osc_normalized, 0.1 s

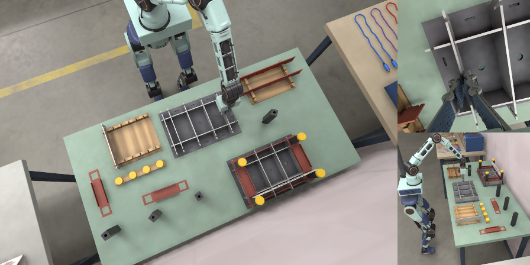R 539 155 875, 0 0 -100, -2 -100 0, 3. Base. Camera 824 -124 2031, -20 10 -98, 38 92 2

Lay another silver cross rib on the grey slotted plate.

[0.000, 0.000, 0.000, 0.000, 0.000, 0.000, 1.00, 0.000, 0.000, 0.000]
